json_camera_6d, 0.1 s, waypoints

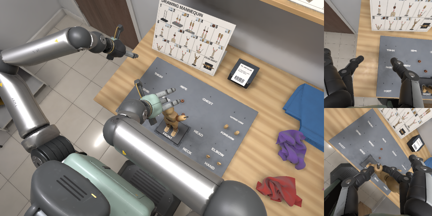R -19 -15 749, 25 -12 96, 88 -39 -28, 15, tips 0 -17 144, 23 78 145, 0 16 146, -23 78 145. L -161 -268 939, 36 -12 93, 82 51 -25, 66, tips 0 41 150, 23 -102 129, 0 -43 151, -23 -102 129. Base. Camera 1049, -9 -32 -94
{"right": {"position": [-0.019, -0.015, 0.749], "rotation": [-0.405, -0.914, -0.011, 0.878, -0.386, -0.282], "gripper": 0.015, "thumb": [0.000, -0.017, 0.144], "index": [0.023, 0.078, 0.145], "middle": [0.000, 0.016, 0.146], "ring": [-0.023, 0.078, 0.145]}, "left": {"position": [-0.161, -0.268, 0.939], "rotation": [0.440, -0.854, -0.279, 0.825, 0.507, -0.251], "gripper": 0.066, "thumb": [0.000, 0.041, 0.150], "index": [0.023, -0.102, 0.129], "middle": [0.000, -0.043, 0.151], "ring": [-0.023, -0.102, 0.129]}, "base": [0.000, 0.000, 0.000]}

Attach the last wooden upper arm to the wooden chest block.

{"right": {"position": [-0.019, -0.015, 0.750], "rotation": [-0.395, -0.919, -0.005, 0.884, -0.378, -0.276], "gripper": 0.001, "thumb": [0.000, -0.006, 0.140], "index": [0.023, 0.078, 0.145], "middle": [0.000, -0.002, 0.138], "ring": [-0.023, 0.078, 0.145]}, "left": {"position": [-0.161, -0.268, 0.939], "rotation": [0.451, -0.848, -0.278, 0.820, 0.517, -0.248], "gripper": 0.126, "thumb": [0.000, 0.073, 0.146], "index": [0.023, -0.102, 0.129], "middle": [0.000, -0.074, 0.146], "ring": [-0.023, -0.101, 0.130]}, "base": [-0.001, 0.000, 0.000]}
